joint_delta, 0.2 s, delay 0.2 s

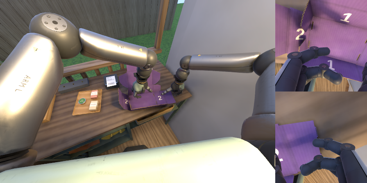R joints 100 50 -124 97 -66 -4 -131, 532 -368 40, 6 -12 -99, -5 -99 12, 59, tips 0 -98 131, 23 -7 135, 0 -21 98, -23 -7 134. L joints 109 -8 -118 86 -68 18 -75, 493 -62 129, 5 12 -99, 21 -97 -11, 59, tips 0 98 130, 23 7 135, 0 22 98, -23 7 134. Torso joints 761. Base. Head -7 53. Camera 129 -13 657, 59 -7 -80, -12 -99 0

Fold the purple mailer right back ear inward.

R466396493261499607371501t500500500i500500500m500500500r500499500 L391476448442541421484499t500500500i500500499m500500501r500500500 B500500500 E499501
